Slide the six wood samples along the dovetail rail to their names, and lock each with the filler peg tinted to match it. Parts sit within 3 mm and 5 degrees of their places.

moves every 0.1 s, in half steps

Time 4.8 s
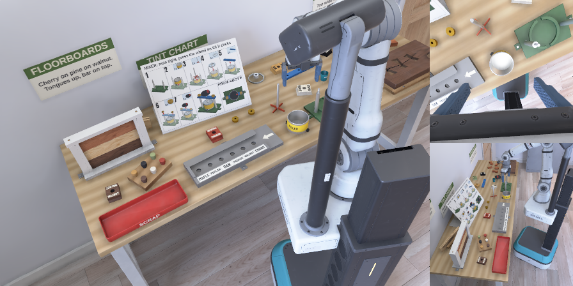C547 R560723523500600500599500511110e584619445

hold
R506506516
R517516542500502500500
R527524571500504500500
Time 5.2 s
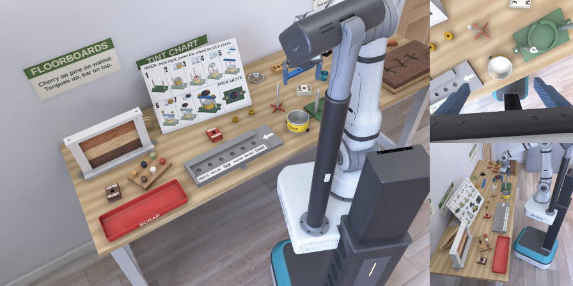C547 R563725528500600500600500510110e583619449

R536526590500506500500
R538532594500506500500
R534544593501506498500
R529558590501506498500
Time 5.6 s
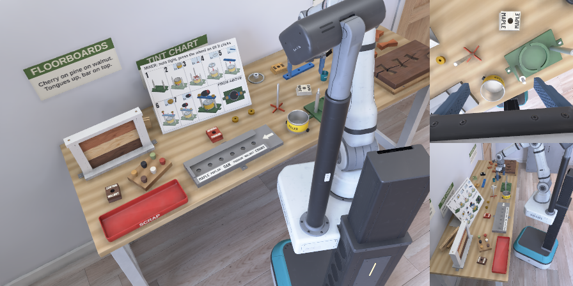C547 R570732547500600499600500506110e582624467

R524568586501506498500
R522572582502506501500
R517574579502506501500
R517576576503506500500
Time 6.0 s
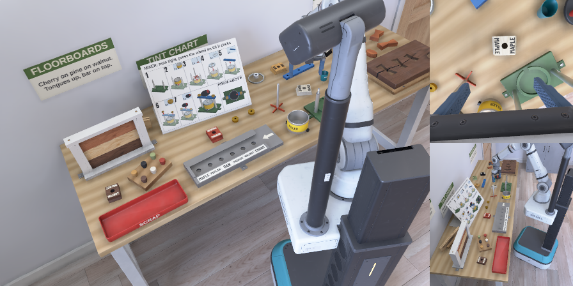C547 R574747564499600499600501501110e582633486

R515576575501506498468
R513570561501506498500
R510560541
R505540521502502501500
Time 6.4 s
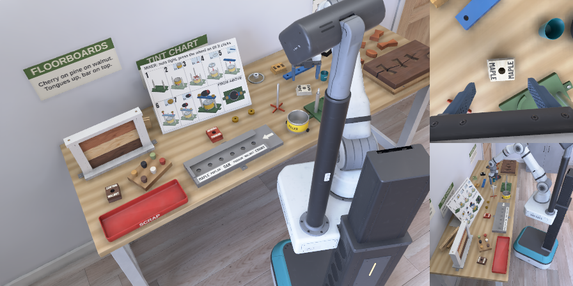C547 R576761575500600499600500498085e582645501

R501518508502502501500
hold
hold
hold
R500502500
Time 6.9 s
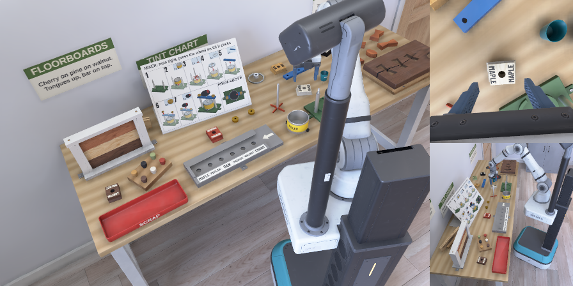C547 R576762576500600500600500497078e582646503

R500514500
R502528501
R502534501
R502532501
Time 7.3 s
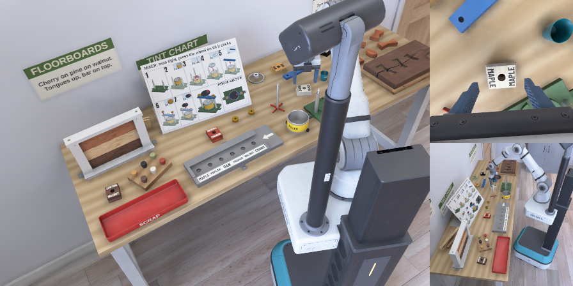C547 R576767576500600500600500497078e582648505

R500520500
hold
hold
hold
hold
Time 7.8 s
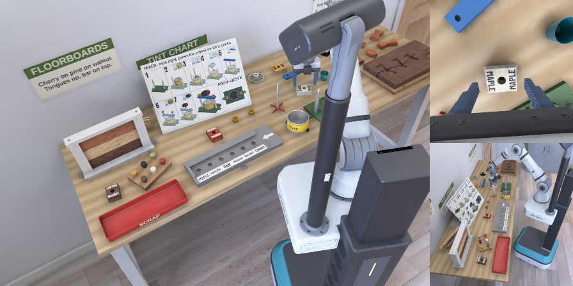C547 R576770576500600500600500497078e582650506

R500514500501502498500
R502528501
R500536500
R502532501500500500460
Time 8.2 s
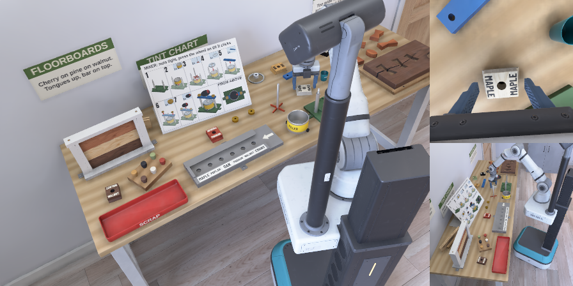C547 R577774576501600501600500496078e582652508

R501520498500500500460
R500508500500500500460
R500502500500500500460
R500502500500500500460
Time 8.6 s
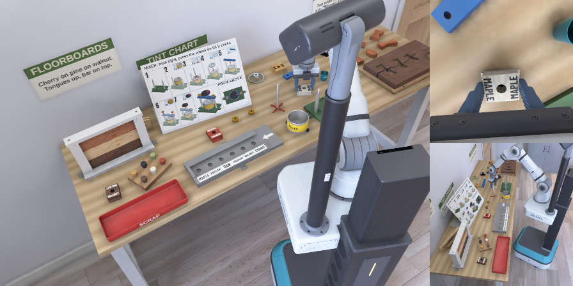C547 R577777576500600500600500496058e582653509

R501500498500500500490
R501500498500500500490
R500500500500500500490
hold
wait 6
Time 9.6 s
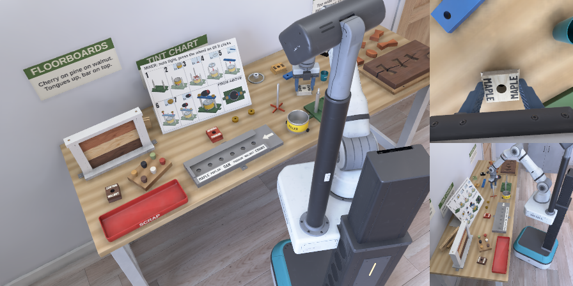C547 R577777576500600500600500496057e582653509

R501468498
R498434496500502500500
R494406484500512500500
R488400469500524500500
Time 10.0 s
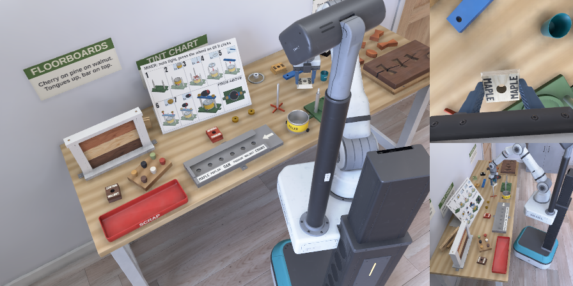C547 R576763574500600501600500491057e582647504

R481402452500530500500
R474408437500530500500
R469418426497530500500
R466426421497532500500
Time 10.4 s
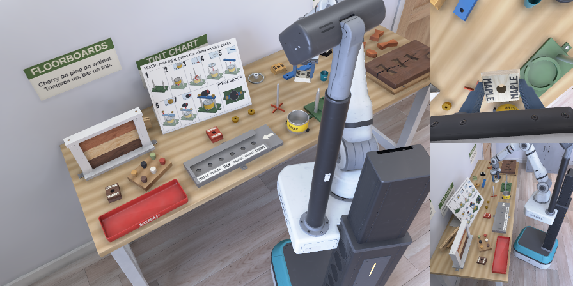C547 R570745561500600500595500469057e581634488

R465436415499532502500
R462448409500532500500
R457474405500532500500
R452504406499530502500
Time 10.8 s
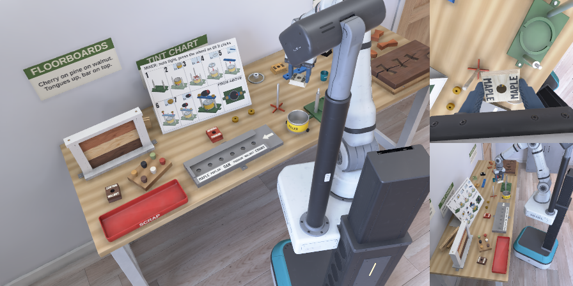C547 R562737543501600501586500449057e579625470

R443530412499530502500
R435544419499532502500
R429548424499532502500
R428548429499532502500
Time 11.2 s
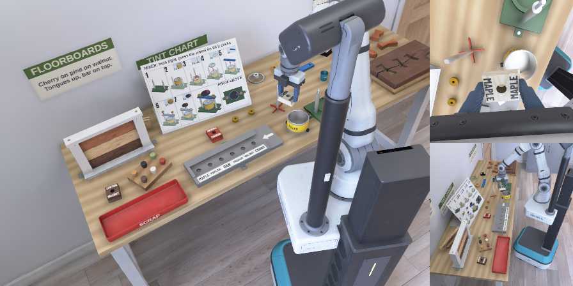C547 R549746526500600500572500431057e576623463

R427548430500530500500
R424550431500530500500
R426552435499530502500
R432554441499530502500
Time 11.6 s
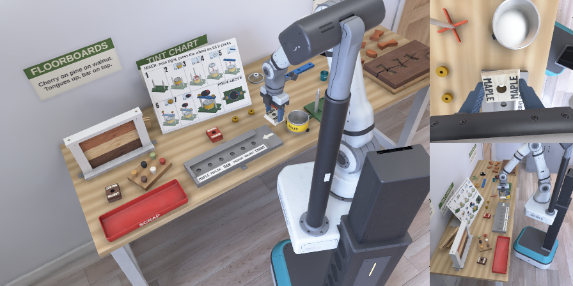C547 R534756512500600500556500417057e568625463

R453554456499522502500
R470548473500512503500
R488530489500506503500
hold
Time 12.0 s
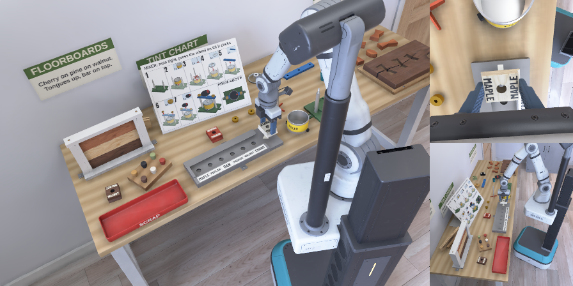C547 R529764507500600500548500412057e561628467

R499500502500500500500
hold
R500502500
R498514499
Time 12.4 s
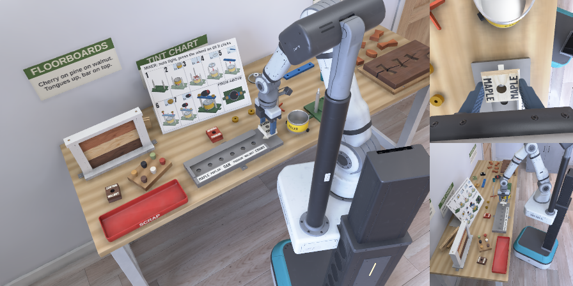C547 R529765507500600500548500413057e561628467

R498528499
R497534500
R496530499
R495522496
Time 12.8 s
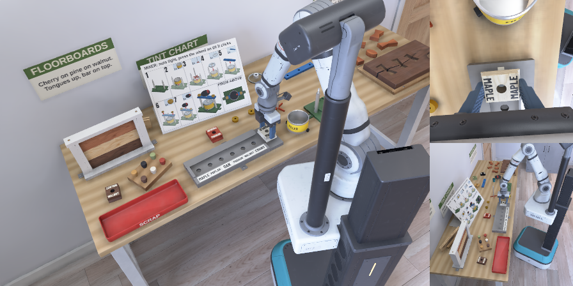C547 R528771507500600500548500413057e557631471

R494514495
R490506493
R484502491
R480500490
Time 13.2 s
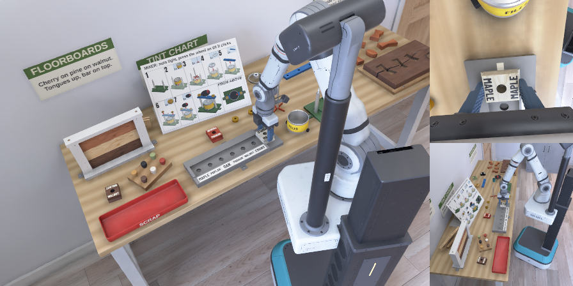C547 R526773506500600500548500413057e555632472

R478500489
R470498483
R458498477
R437498467
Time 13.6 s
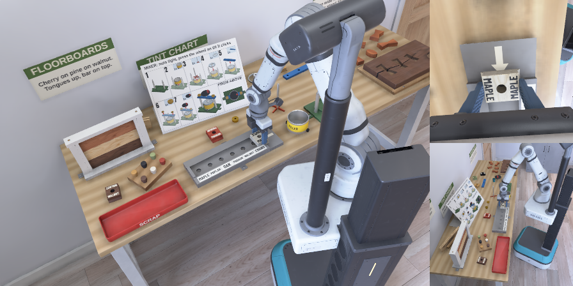C547 R519773501500600500548500413057e551632470

R423498459
R411498453
R406498449
R403498447
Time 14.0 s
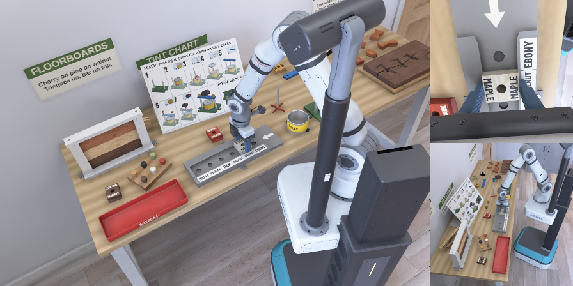C547 R501773492501600500548499412057e543634465

R401498449
R401498449
R401498449
R403498447
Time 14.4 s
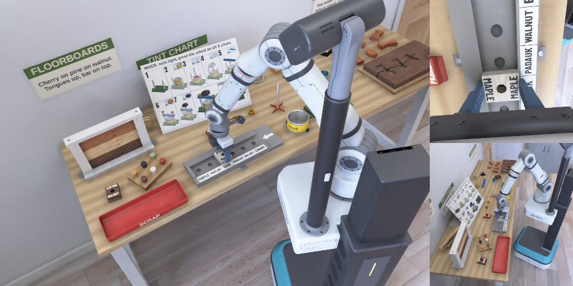C547 R484773482501600499548499412057e533638459

R404498448
R411498453
R423498459
R441498470
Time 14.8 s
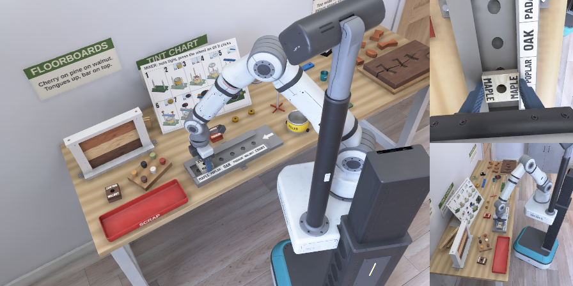C547 R464773471501600499548499412057e524643454

R456498478
R471498486
R481498492
R491498496
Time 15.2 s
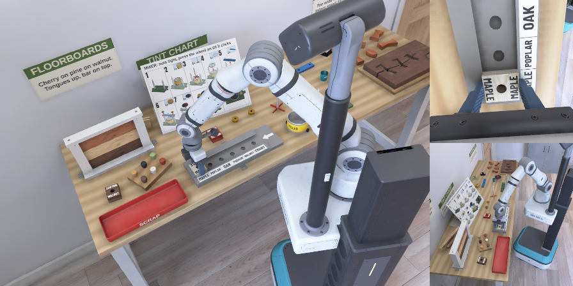C547 R459773468501600499548499412057e520646452

hold
hold
R497498500500500500515
R499498502
hold
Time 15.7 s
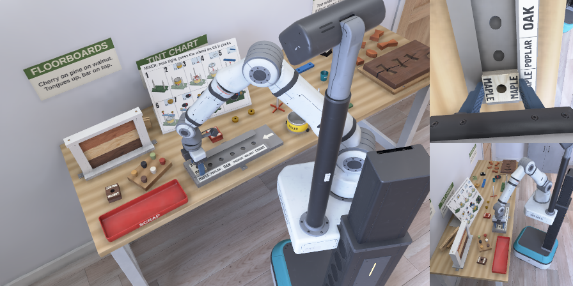C547 R459773468501600499548499412057e520646452

hold
hold
hold
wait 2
R509470501500502500500
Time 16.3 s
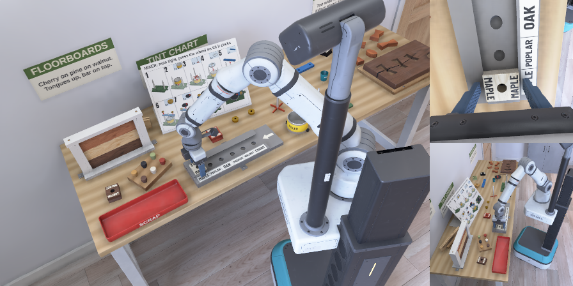C547 R459772469501600499548499412072e520646452

R523440506500504500500
R554428514500510500500
R584440521500516500500
R600452525500520500500
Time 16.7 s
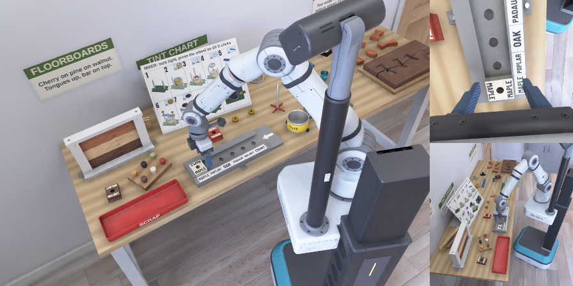C547 R469760471500600499542499409072e532636451

R607458526500520500500
R609466527500520497500
R611470528500520497500
R611472528500520497500
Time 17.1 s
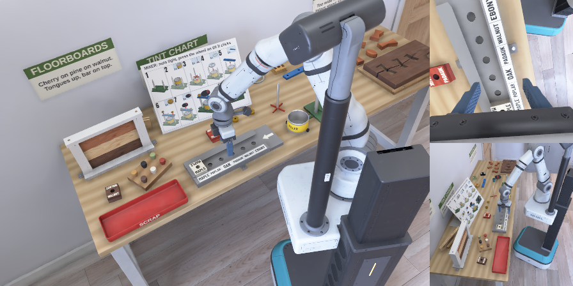C547 R491753477500600499529499404072e549627451

R611470528500518500500
R611472528500518500500
R606474527501518498500
R590478523501516498500
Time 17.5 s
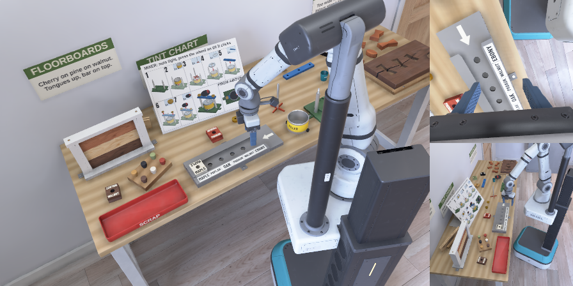C547 R511748482500600499518499402072e567621447

R567482516501512498500
R537490510
hold
R500500503
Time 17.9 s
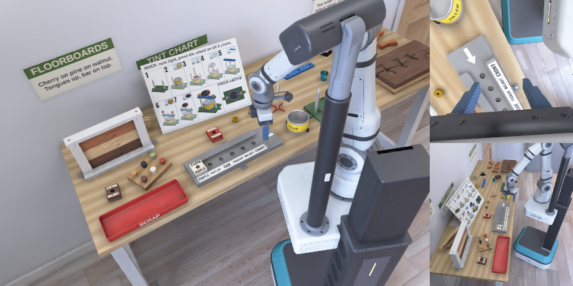C547 R522745485500600499511499401072e573620444

hold
hold
hold
B497500500
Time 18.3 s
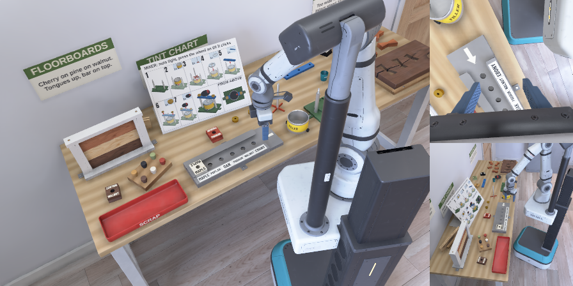C547 R522745485500600499511499401072e573620444

B488500500
B476500500
B465500500
B457500499
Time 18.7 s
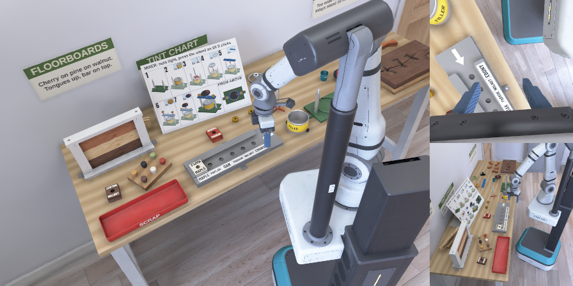C547 R523745474500600499511499401072e574620436

B454500499
B456500499
B462500499
B472500499
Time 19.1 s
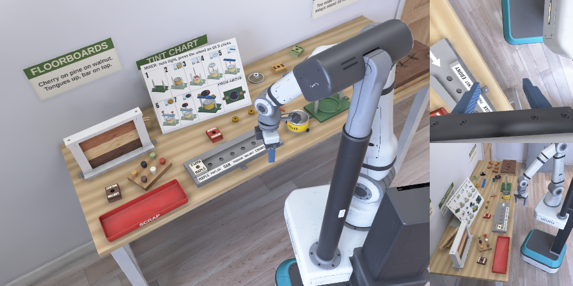C547 R525745457500600500511499401072e576620418

B484500499
B494500496
B499500489
B500500479
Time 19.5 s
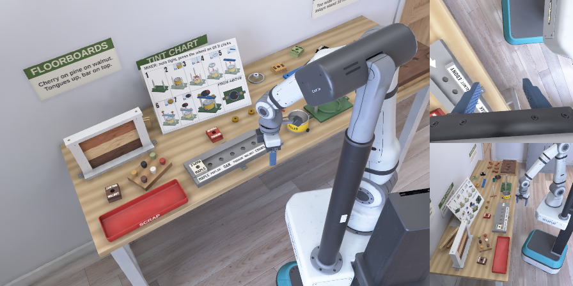C547 R526745455500600499511499401072e576620414

B500500467
R502500501 B500500454
B500500442
B500500431
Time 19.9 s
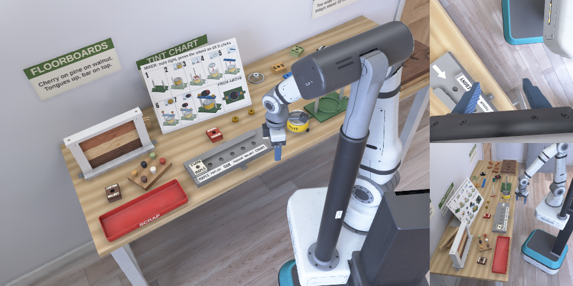C547 R532745461500600499501499400072e578620416

R500500500500502500500 B500500420
B500500411
R502500501 B500500402
B499501394
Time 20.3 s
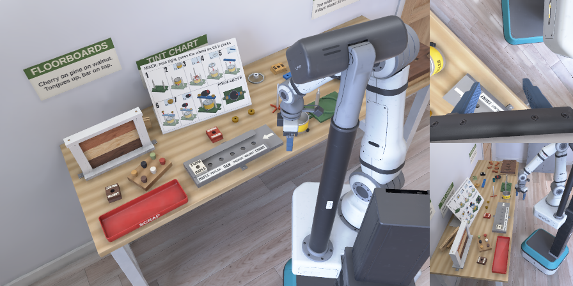C547 R546745471500600499483499401072e583620418

B500499388
R503500502 B500499382
B498501378
B498499376
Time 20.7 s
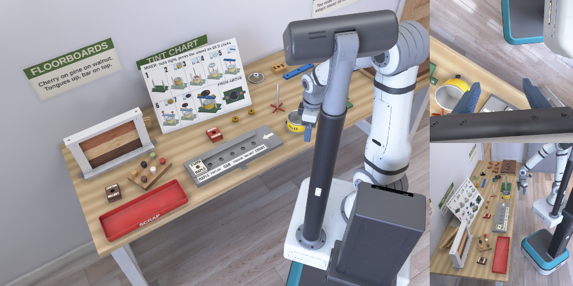C547 R563745478500600499463499407072e589620419

R501500498 B502496380
B498500383
B496501386
B501494402
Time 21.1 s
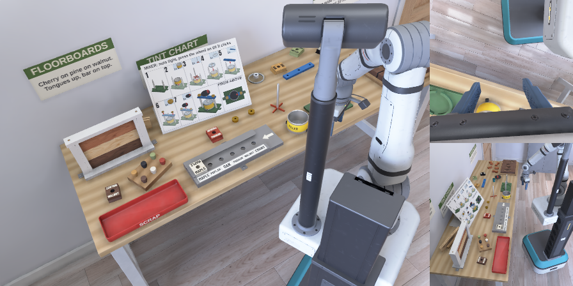C547 R589745483501600499438500422072e597620419

R514500501 B501495402
B499498407
R484500501 B501494417
B501493424
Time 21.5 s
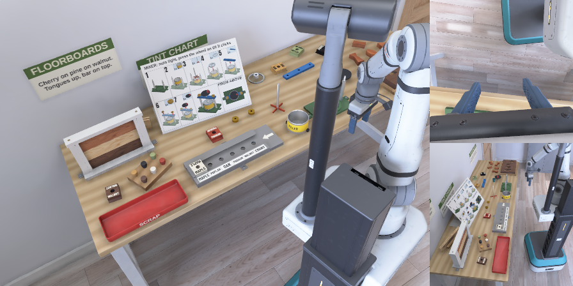C547 R610745482500600499424499435072e604620417

R506500499 B498496431
B498493440
B499491453
B498492461
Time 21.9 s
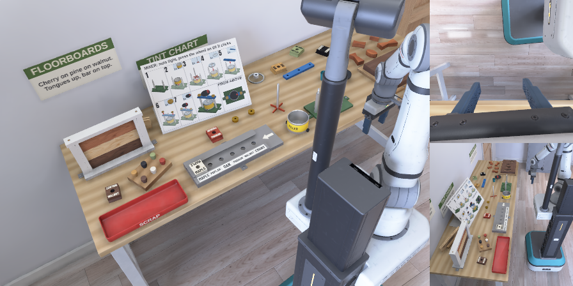C547 R620745479499600499417499445072e607620416

B499492471
R497500500 B500491483
R503500500 B501492495
R496500502500498500500 B502492505
